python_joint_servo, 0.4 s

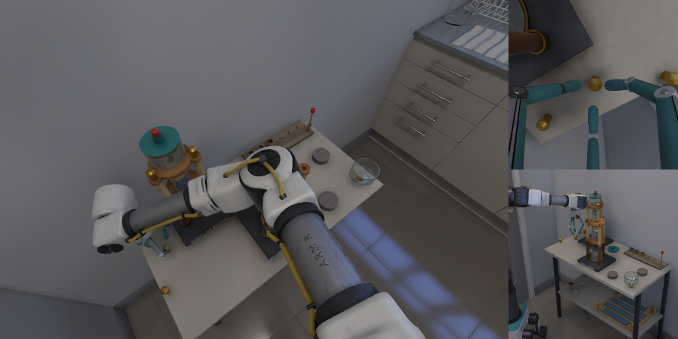R joints 64 58 -84 87 76 -73 -52, 575 -433 63, 0 0 -100, 13 99 0, 38, tips 0 -25 200, 22 12 199, -22 13 199. Torso joints 423. Base. Camera 188 -298 835, 19 -53 -83, -96 -28 -4
arm.servo_j([1.109, 1.013, -1.460, 1.515, 1.324, -1.268, -0.915])
arm.gripper.move(0.038)
arm.move_thumb(0.000, -0.025, 0.200)
arm.move_index(0.022, 0.012, 0.199)
arm.move_middle(-0.022, 0.013, 0.199)
torso.move(0.423)
base.move(0.000, 0.000, 0.000)

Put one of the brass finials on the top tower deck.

arm.servo_j([1.106, 1.009, -1.460, 1.509, 1.326, -1.266, -0.919])
arm.move_thumb(0.000, -0.026, 0.200)
arm.move_index(0.022, 0.013, 0.199)
